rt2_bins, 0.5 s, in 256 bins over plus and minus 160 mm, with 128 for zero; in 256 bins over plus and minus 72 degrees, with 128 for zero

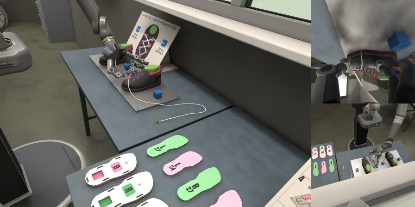R 538 -175 63, 10 -69 -72, 99 2 12, 13, tips 0 -19 158, 30 125 157, 0 17 160, -30 125 157. Base. Camera 50 -923 532, 56 59 -58, 76 -64 9

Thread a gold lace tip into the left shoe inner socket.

0 127 120 112 119 113 122 233 128 128 128 128 128 128 128 128 128 128 128 128 128 128 128
